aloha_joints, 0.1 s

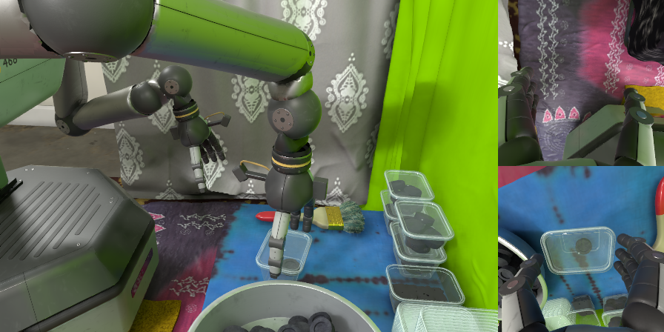R joints 100 18 -115 82 -69 12 78, 579 -109 66, -1 0 -100, 23 97 0, 108, tips 0 -66 144, 23 59 146, 0 59 147, -23 59 146. L joints -17 15 -14 138 23 -103 88, 379 226 8, 27 0 -96, 0 -100 0, 126, tips 0 76 145, 23 -74 147, 0 -74 147, -23 -74 147. Torso joints 160. Camera 573 -658 509, -9 87 -48, 99 10 0
[-0.298, 0.269, -0.239, 2.407, 0.396, -1.799, 1.529, 1.00, 0.000, 0.076, 0.145, 0.023, -0.074, 0.147, 0.000, -0.074, 0.147, -0.023, -0.074, 0.147, 1.738, 0.313, -2.013, 1.438, -1.208, 0.211, 1.361, 0.86, 0.000, -0.066, 0.144, 0.023, 0.059, 0.146, 0.000, 0.059, 0.147, -0.023, 0.059, 0.146, 0.160]

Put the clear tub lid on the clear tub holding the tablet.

[-0.298, 0.269, -0.239, 2.407, 0.396, -1.799, 1.529, 1.00, 0.000, 0.076, 0.145, 0.023, -0.074, 0.147, 0.000, -0.074, 0.147, -0.023, -0.074, 0.147, 1.750, 0.318, -2.005, 1.448, -1.220, 0.217, 1.365, 0.89, 0.000, -0.069, 0.144, 0.023, 0.063, 0.146, 0.000, 0.063, 0.147, -0.023, 0.063, 0.146, 0.161]
